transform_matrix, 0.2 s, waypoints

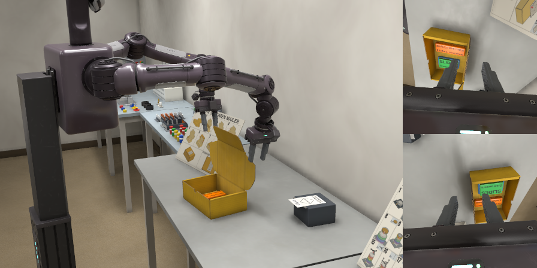R 619 -181 233, -5 26 -96, -100 1 5, 42. L 619 180 267, -4 -25 -97, 100 8 -6, 41. Base. Camera -332 -1642 813, 43 86 -27, 89 -45 -4
right matrix: -0.019 -0.999 -0.051 0.619 -0.966 0.005 0.260 -0.181 -0.259 0.054 -0.964 0.233; gripper: 0.042
left matrix: -0.090 0.995 -0.041 0.619 0.966 0.078 -0.245 0.180 -0.241 -0.062 -0.969 0.267; gripper: 0.041
base: 0.000 0.000 0.000

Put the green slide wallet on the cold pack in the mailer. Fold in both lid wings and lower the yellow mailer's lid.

right matrix: -0.019 -0.999 -0.051 0.619 -0.966 0.006 0.259 -0.181 -0.258 0.054 -0.965 0.233
left matrix: -0.018 0.998 -0.053 0.620 0.967 0.004 -0.256 0.180 -0.255 -0.056 -0.965 0.236
